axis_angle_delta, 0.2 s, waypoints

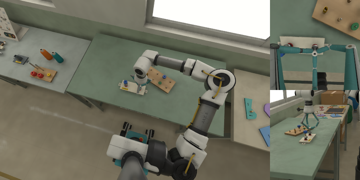R 441 76 945, 0 0 -100, -47 -88 0, 13, tips 0 -13 167, 11 6 166, -12 6 167. Camera 94 12 1804, 35 10 -93, 28 -96 0

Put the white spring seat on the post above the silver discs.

position: 0.0 0.0 0.0; rotation: 0.04 0.02 -1.00 0.7; gripper: 0.0; thumb: 0.0 0.4 -0.2; index: -0.4 -0.2 -0.2; middle: 0.5 -0.3 -0.2
